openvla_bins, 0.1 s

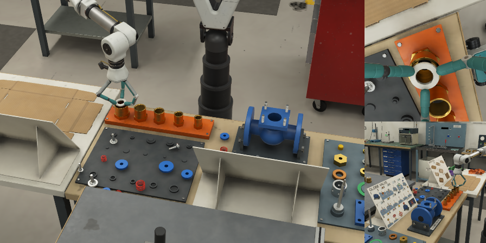R -243 -59 2224, 2 76 65, 90 -30 32, 37, tips 0 -24 165, 22 13 167, -22 12 167. Base. Camera 1445, -2 -76 -65

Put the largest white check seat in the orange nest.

128 128 128 128 128 128 31 128 128 128 128 128 128 128 128 128 128 128 128
